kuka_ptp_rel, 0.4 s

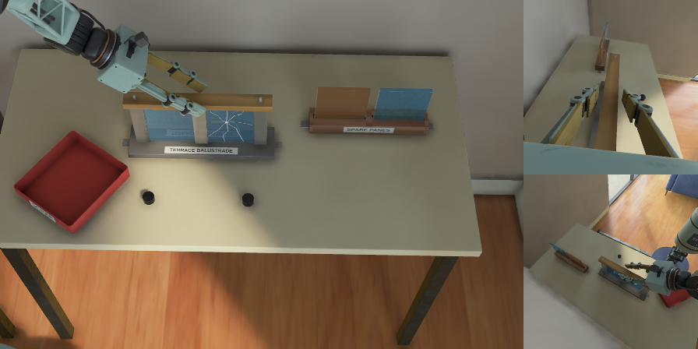R joints 8 44 109 -75 51 -36, 763 -364 207, 0 -76 -65, -100 0 0, 60. Torso joints 161. Camera -313 -532 1614, 52 0 -85, 2 -100 1

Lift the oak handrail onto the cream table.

PTP_REL {A1 -0.06, A2 0.12, A3 -0.06, A4 -0.08, A5 0.12, A6 0.14}
GRIP(27.4)
